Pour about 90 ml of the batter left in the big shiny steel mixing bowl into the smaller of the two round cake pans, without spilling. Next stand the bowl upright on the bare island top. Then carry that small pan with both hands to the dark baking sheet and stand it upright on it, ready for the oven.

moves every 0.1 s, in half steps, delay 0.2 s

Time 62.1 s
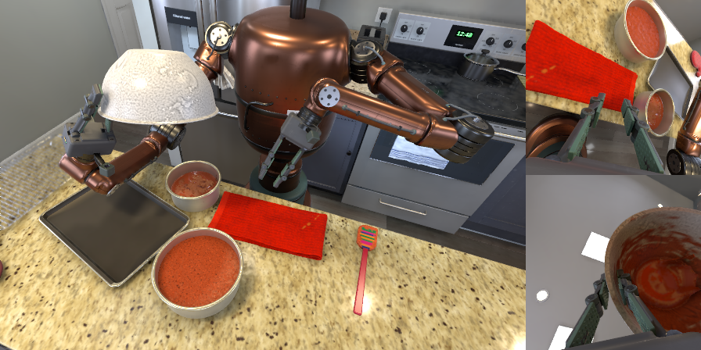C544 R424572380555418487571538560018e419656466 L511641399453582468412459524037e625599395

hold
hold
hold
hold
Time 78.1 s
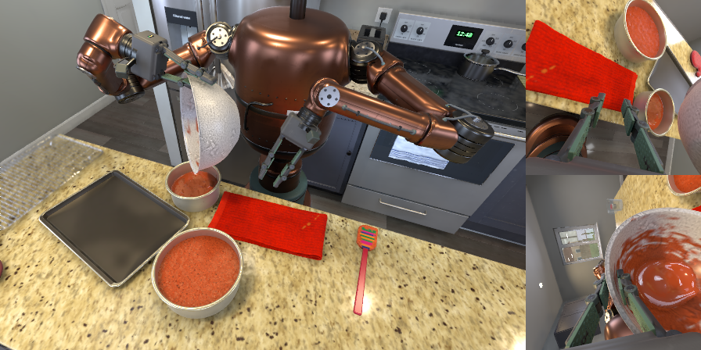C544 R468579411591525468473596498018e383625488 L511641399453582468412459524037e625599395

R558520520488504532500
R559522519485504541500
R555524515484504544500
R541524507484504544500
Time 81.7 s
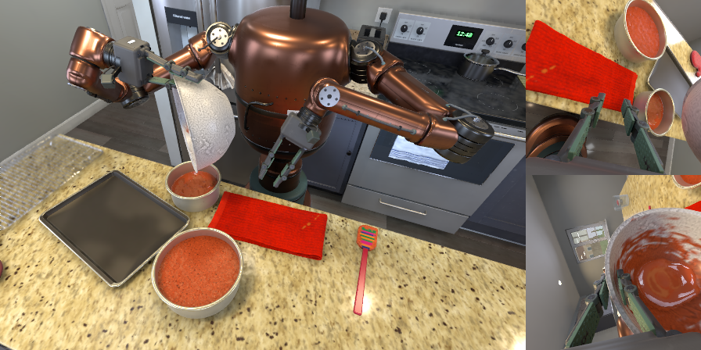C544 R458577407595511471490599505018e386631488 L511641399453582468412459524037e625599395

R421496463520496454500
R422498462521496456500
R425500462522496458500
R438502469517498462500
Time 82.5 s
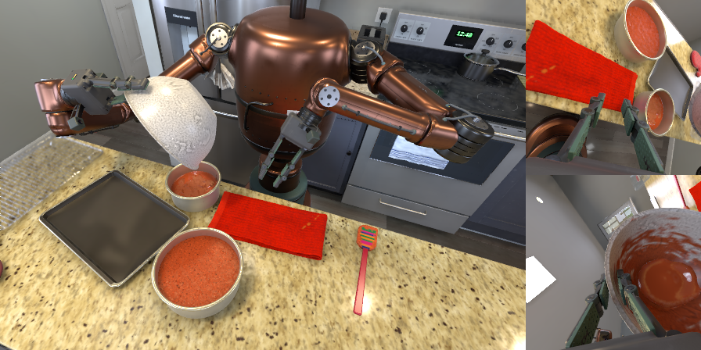C544 R435577396593475474532592524018e393641484 L511641399453582468412459524037e625599395

R563492533487504530500e484484512
R575492538483504538500e481476511
R579494540482504540500
R580498539482504540500
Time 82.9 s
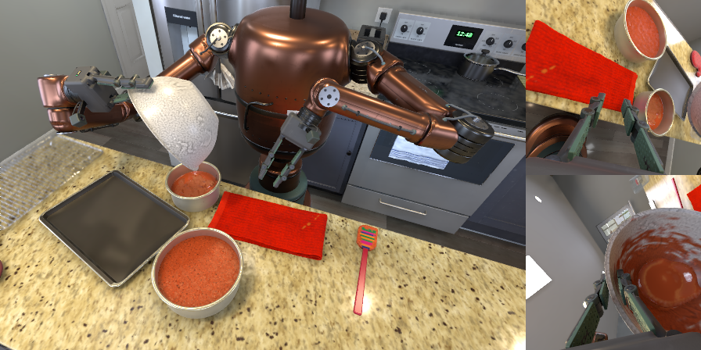C544 R440577398595482473524595520018e391639486 L511641399453582468412459524037e625599395

R580502539482504540500
R581506536484504539500
R578510536484502539500
R565508529487502533500
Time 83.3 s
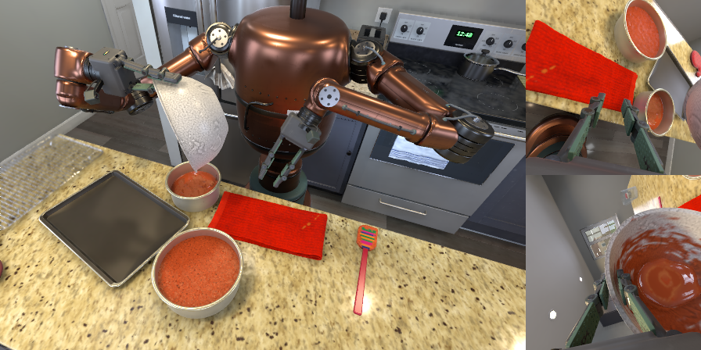C544 R454577405596505471497600507018e386632489 L511641399453582468412459524037e625599395

R548506523491502524500
R517502509498500508500
R489496497503498494500
R459490485510496478500
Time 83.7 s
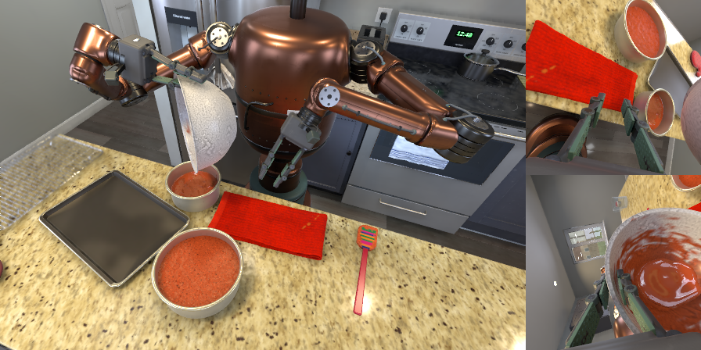C544 R464578409593519468480598500018e384627489 L511641399453582468412459524037e625599395

R438486473515496466500
R425488467517496458500
R422490464518496455500
R421494463520496454500
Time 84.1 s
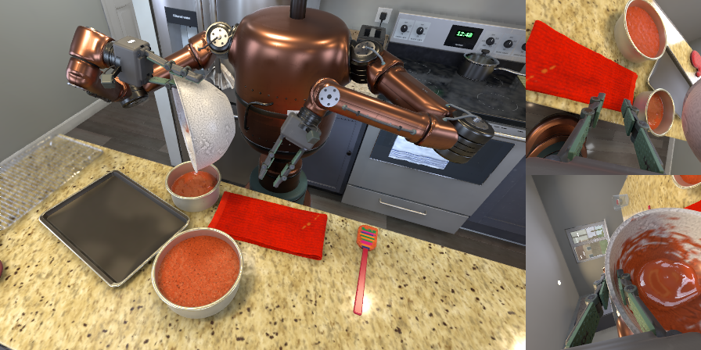C544 R458577407595511471490599505018e386631488 L511641399453582468412459524037e625599395

R421496463521496456500
R421498463521496456500e529540483
R425502462522496458500
R437502467517498462500
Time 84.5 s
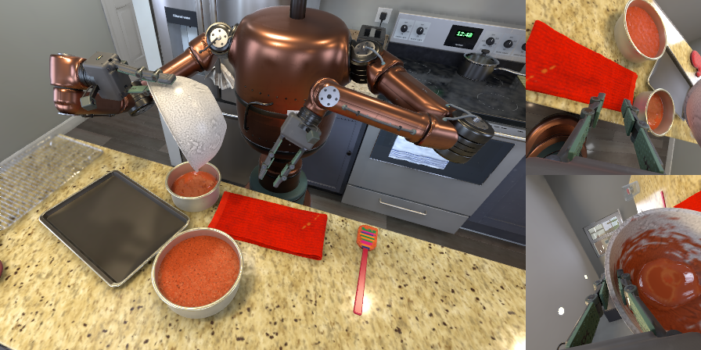C544 R447576402596493474511598514018e389636487 L511641399453582468412459524037e625599395

R454502476514498471500
R484498493506500487500
R511496507499502503500
R542492522490504519500
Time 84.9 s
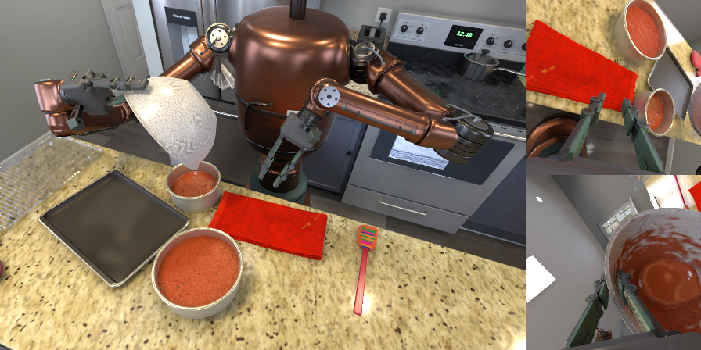C544 R435577396593475475532592524018e393641484 L511641399453582468412459524037e625599395

R562492531486504529500
R575494538484504537500
R579496540484504539500
R581498541482504540500
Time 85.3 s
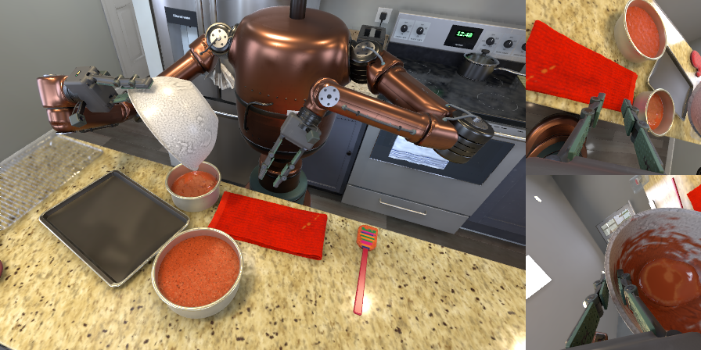C544 R441577399595484474521596519018e391638486 L511641399453582468412459524037e625599395

R581502541482504540500
R582506538482504540500
R578508536484504539500e479458503
R565508529485502534500e483462498
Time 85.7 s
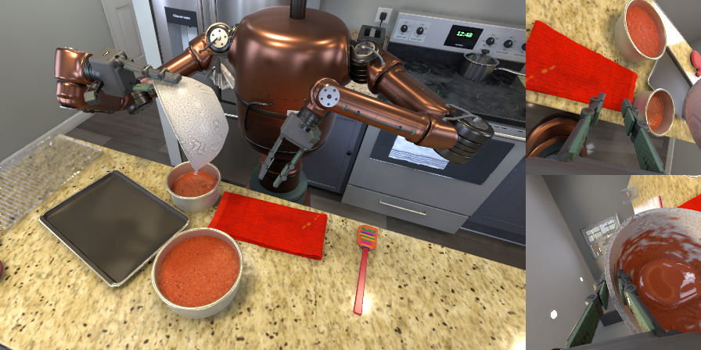C544 R455577405596504471498600508018e386632489 L511641399453582468412459524037e625599395

R547506521489502525500e489470497
R517502509498500508500e496488498
R489496497505498493500e503508498
R459490485510496478500e513526495
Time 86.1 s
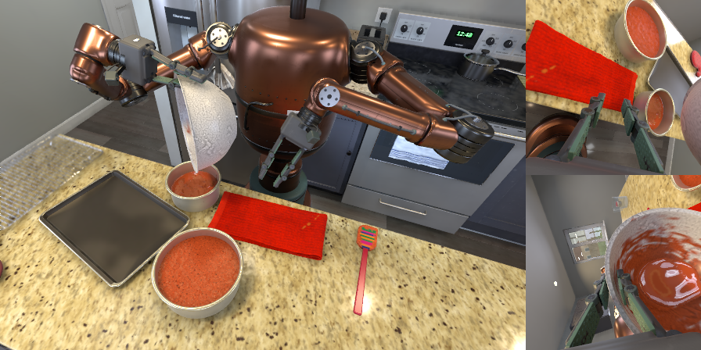C544 R465578410593520468479598499018e384627489 L511641399453582468412459524037e625599395

R438488473515496466500
R425486467517496458500
R422490464521496456500
R419492464520496454500
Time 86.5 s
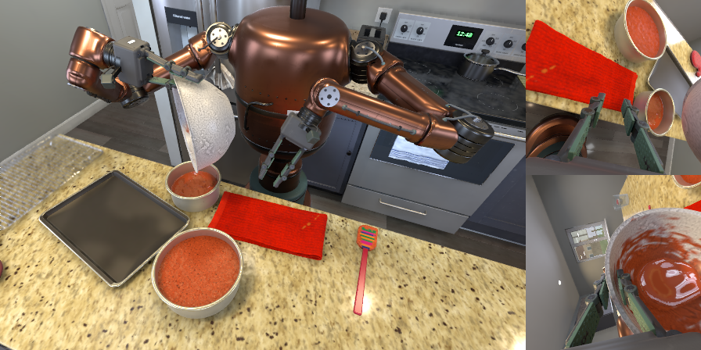C544 R458577407595511471490599505018e386631488 L511641399453582468412459524037e625599395

R421496463521496456500
R421500463521498456500
R425502462519498457500
R435502468517498462500
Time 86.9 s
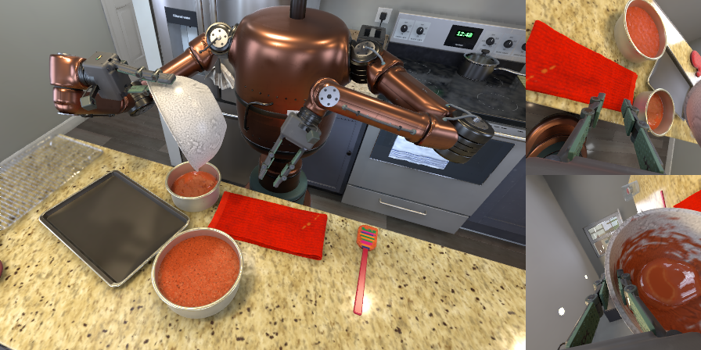C544 R445576401596490474514598516018e390638486 L511641399453582468412459524037e625599395

R454500476514498471500
R483498491506500487500
R513496506499502503500
R542494522490504519500
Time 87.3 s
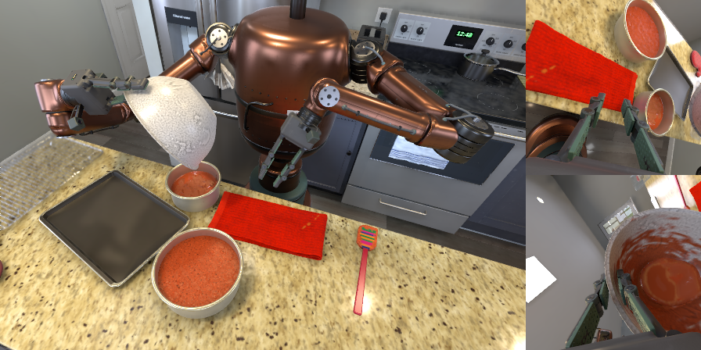C544 R435577396593474474532591525018e393641484 L511641399453582468412459524037e625599395

R563492533486504531500
R575494538483504538500
R579496540484504539500e478470510
R581500541482502540500
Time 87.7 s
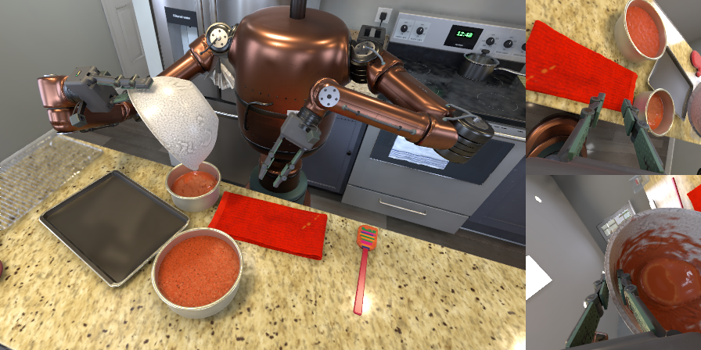C544 R441577399595484473521596518018e390638487 L511641399453582468412459524037e625599395

R580500539482504540500
R581504536482504540500
R578508536484504539500
R566508531487502533500
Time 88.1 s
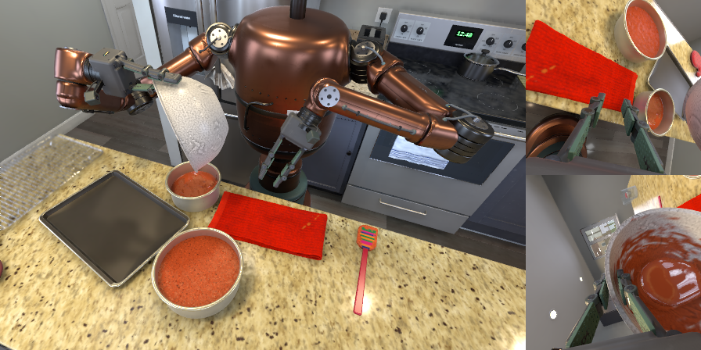C544 R454577405596505471497600507018e386632489 L511641399453582468412459524037e625599395

R551508524489502525500
R529504514495500515500
hold
hold
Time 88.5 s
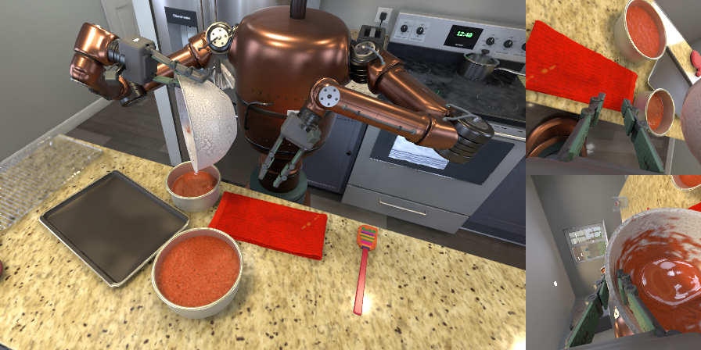C544 R465578410593520468479598499018e383626489 L511641399453582468412459524037e625599395

hold
hold
hold
R501498502
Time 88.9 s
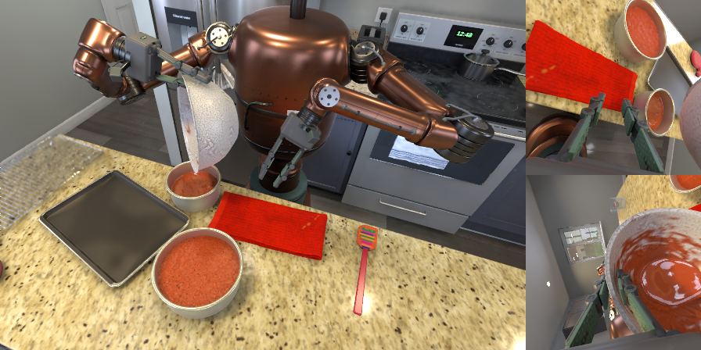C544 R466579410592522468476597499018e383626489 L511641399453582468412459524037e625599395

hold
R497498499501500497500
R488494495504500491500
R471492489507498484500
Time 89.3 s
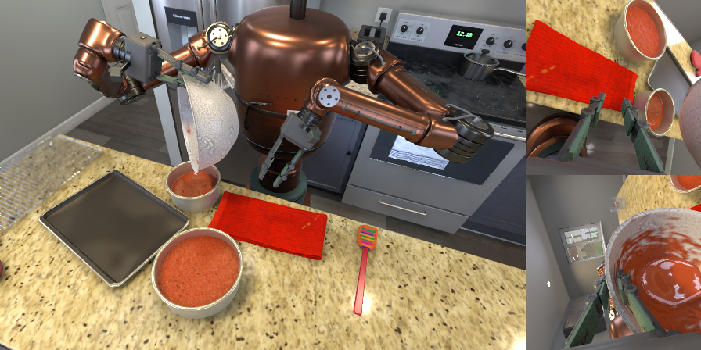C544 R466579410592522468477597499018e383626489 L511641399453582468412459524037e625599395

R451488480512498472500
R434486473516496463500
R425488467517496458500
R422492464519496457500
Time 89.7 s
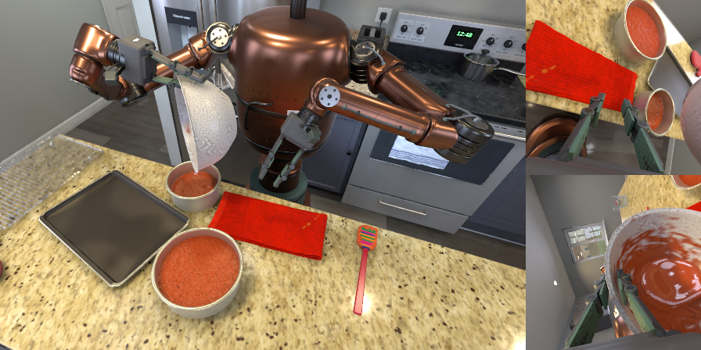C544 R462578409594516470483599502018e384628489 L511641399453582468412459524037e625599395

R421494463521496456500
R421496463521496456500
R422498462521496456500
R426502464520496459500
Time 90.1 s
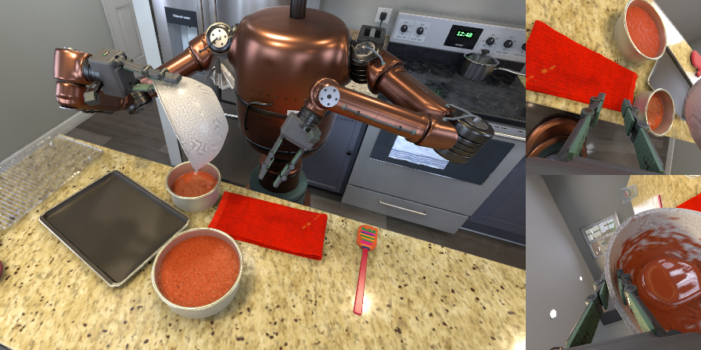C544 R448576402596495474509599513018e389636487 L511641399453582468412459524037e625599395

R440502468517498465500
R460502479513498474500
R490498494504500491500
R519496510497502506500e500502504
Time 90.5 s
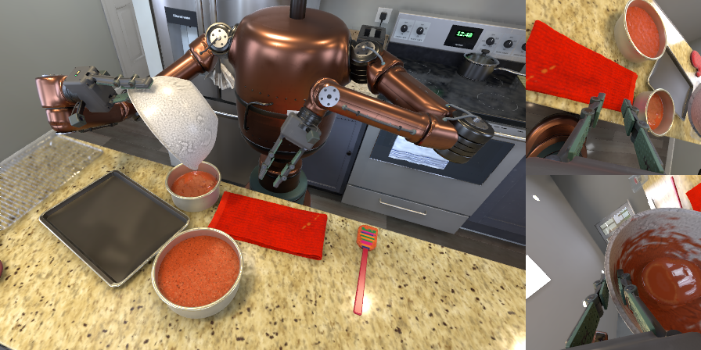C544 R437577397594478475528593523018e392639485 L511641399453582468412459524037e625599395

R546494524490504522500e492492509
R566492534486504531500
R576494539484504537500
R579494540484504539500
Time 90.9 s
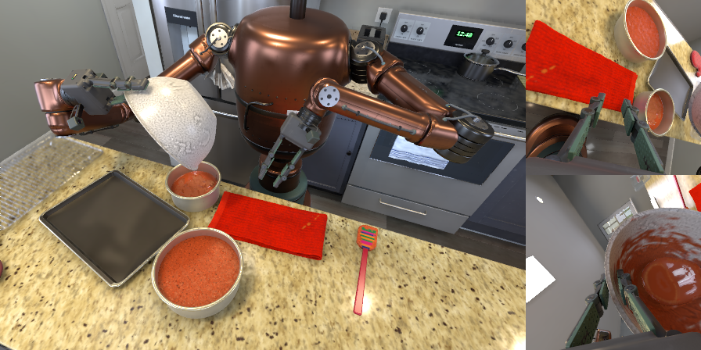C544 R439577398595481474525595521018e391639486 L511641399453582468412459524037e625599395

R580500539482504540500
R580502539482504540500
R582506538482504540500
R576508535483504538500
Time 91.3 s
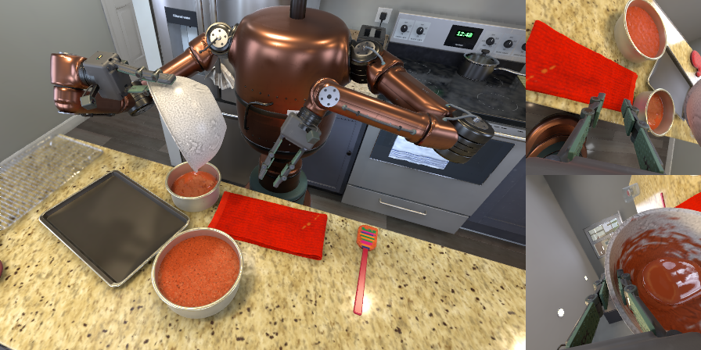C544 R452577404596501472502599510018e387633488 L511641399453582468412459524037e625599395

R563508529487502533500
R543506519491502521500
R513500506499500505500
R483494494506498490500
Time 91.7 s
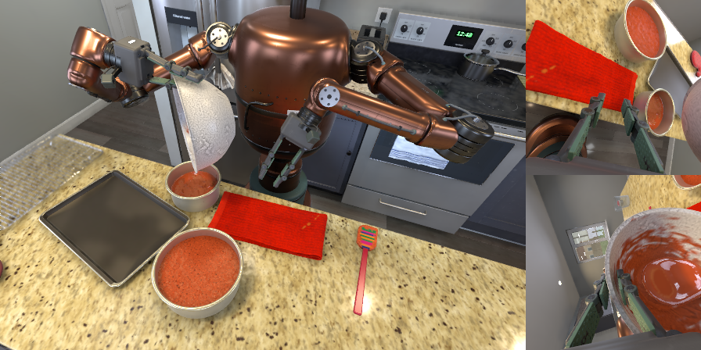C544 R464578409593518469481598500018e383626489 L511641399453582468412459524037e625599395

R453490483511496475500
R434488473516496463500
R424488468517496458500
R422490464520496454500
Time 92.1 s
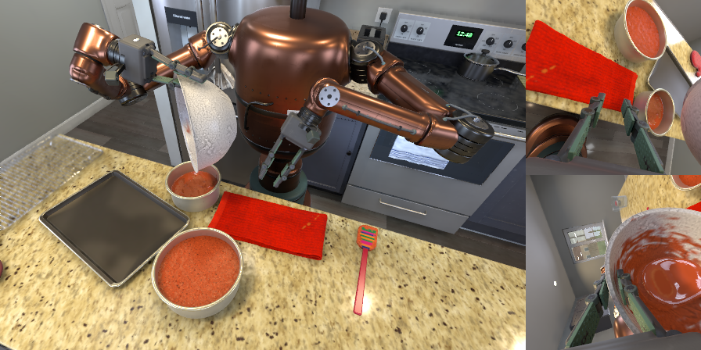C544 R461578408594515470485599503018e385629489 L511641399453582468412459524037e625599395

R421492463521496456500
R422496462521496456500e529542483
R422500462521496456500e530540480
R426502464519496457500
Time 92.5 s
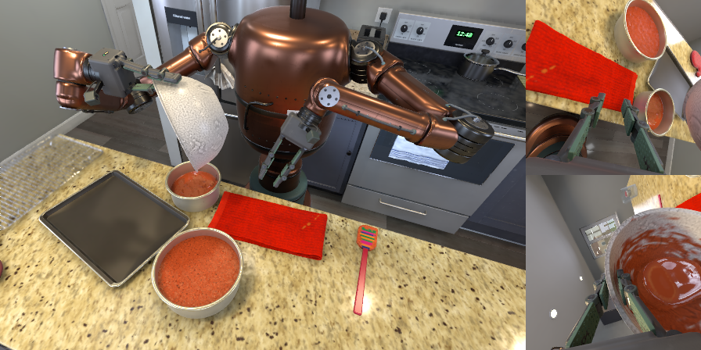C544 R449576403596497473507599512018e388635488 L511641399453582468412459524037e625599395

R438502469517498465500
R460500479511498475500
R490498494504500491500
R519496510499502505500
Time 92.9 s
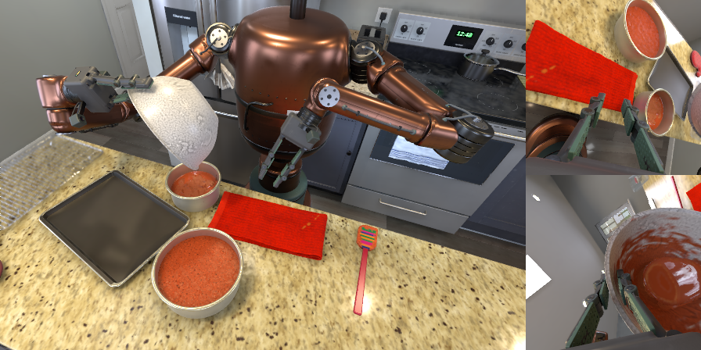C544 R437577397594478475528593523018e392640485 L511641399453582468412459524037e625599395

R546494524491504521500
R566492534486504531500
R576494539483504538500
R580496539482504540500
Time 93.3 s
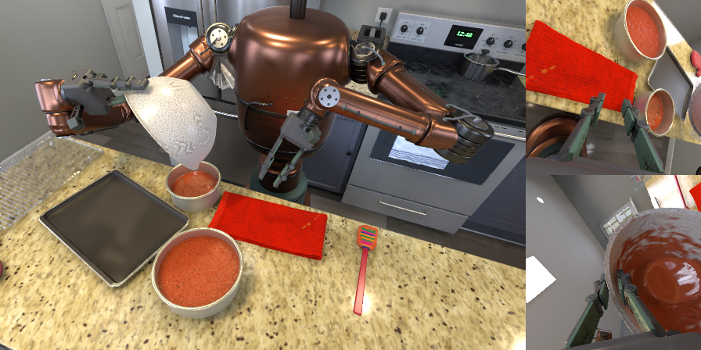C544 R439577398595481474525594521018e391639486 L511641399453582468412459524037e625599395

R580500539482504540500
R580502539482504540500
R579506537482504540500
R576508535484504539500e480460505
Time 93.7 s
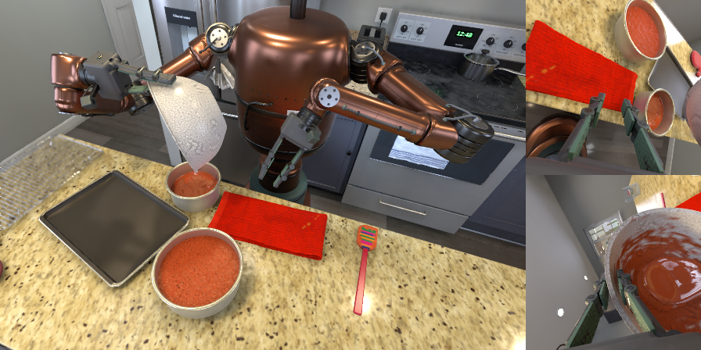C544 R452577404596501472502600509018e387633489 L511641399453582468412459524037e625599395

R563508529487502533500
R543506519491502521500
R513500506499500505500
R483494494505498488500
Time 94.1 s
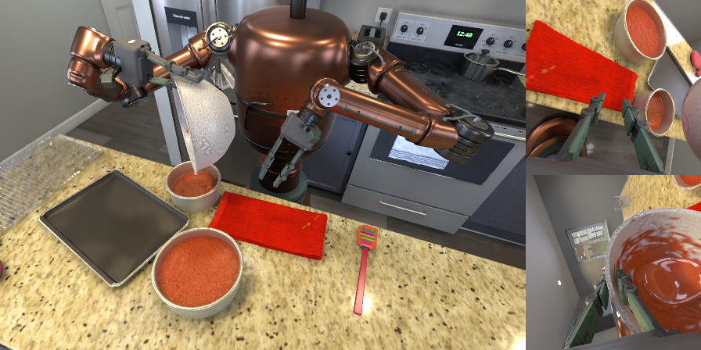C544 R464578409593519469480598500018e384627489 L511641399453582468412459524037e625599395

R453490483513496474500
R434488473516496463500
R424488468517496458500
R422490464519496457500
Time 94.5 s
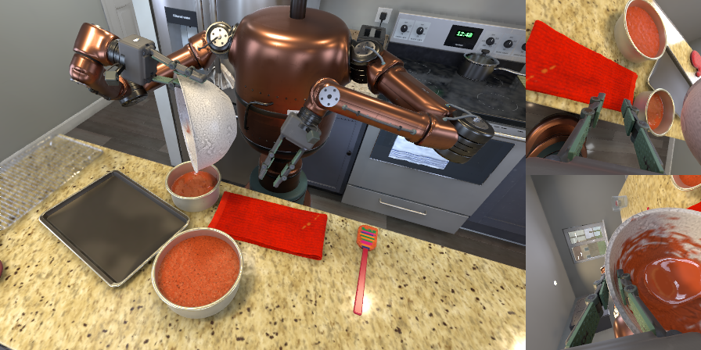C544 R461578408594514470486599503018e385630489 L511641399453582468412459524037e625599395

R421492463521496456500
R421496463521496456500
R421500460521496456500
R428502463519496457500
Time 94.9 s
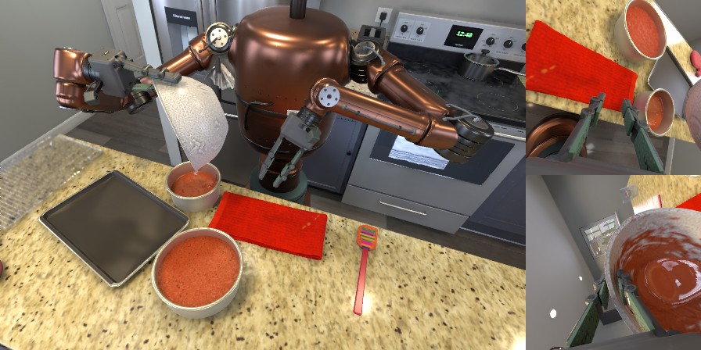C544 R448576402596495474509599513018e389636487 L511641399453582468412459524037e625599395

R440502468518498464500
R460502479513498474500
R490498494504500491500
R519496510497502506500
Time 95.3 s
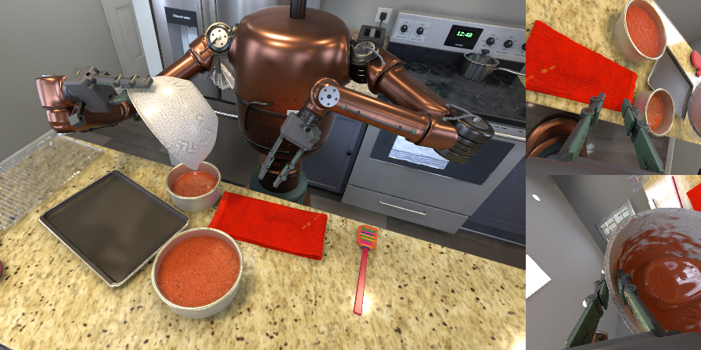C544 R436577396594476475530593524018e392640485 L511641399453582468412459524037e625599395

R546492524490504522500
R566492534486504531500
R576494539483504538500e478476515
R579496540484504539500e479472512
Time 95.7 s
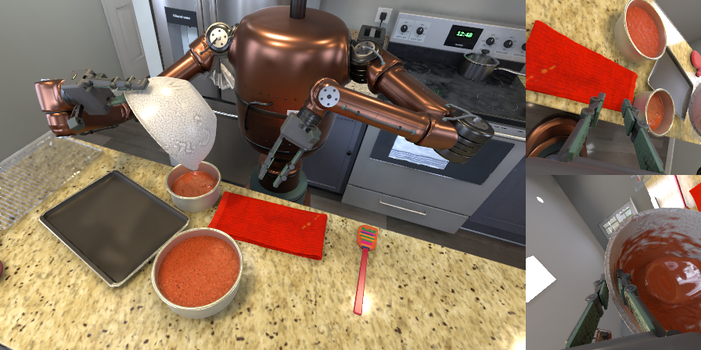C544 R439577398595481474525595521018e391638486 L511641399453582468412459524037e625599395

R580500539482504540500
R580502539482504540500
R580506539482504540500
R576508535485504538500
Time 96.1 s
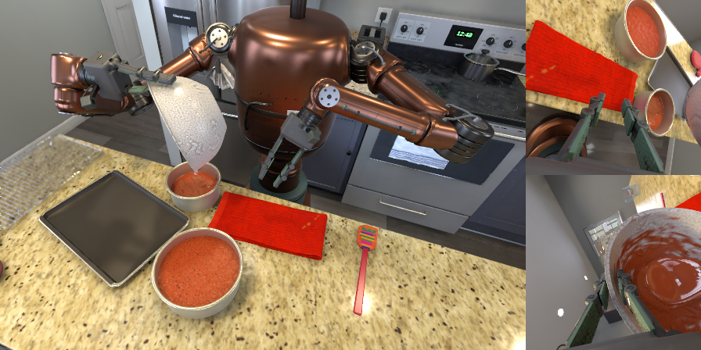C544 R452577404596501472502600510018e387633488 L511641399453582468412459524037e625599395

R563508529487502533500
R546506520491502524500
R526502513
hold
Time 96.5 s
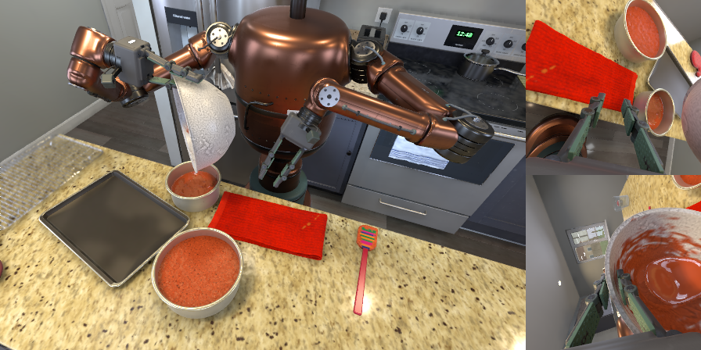C544 R464578409593519469480598500018e383626489 L511641399453582468412459524037e625599395

hold
R500498500
hold
hold
